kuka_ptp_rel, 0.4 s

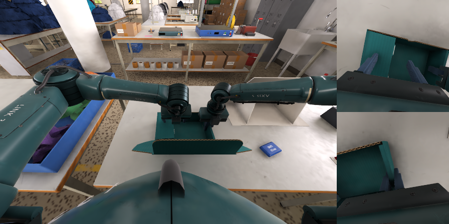R joints 99 41 -117 103 -89 68 60, 448 -185 844, 0 -1 -100, 1 -100 1, 9. L joints 90 12 -98 103 -114 84 95, 450 -20 897, 37 1 -93, 2 -100 0, 80. Torso joints 359. Base. Head 1 45. Camera 109 2 1289, 71 1 -71, 2 -100 0

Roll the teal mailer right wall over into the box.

R: GRIP(0.2)
L: PTP_REL {A1 -0.13, A2 -0.82, A3 -1.21, A4 -1.18, A5 -0.17, A6 1.13, A7 -0.11}
L: GRIP(40.1)
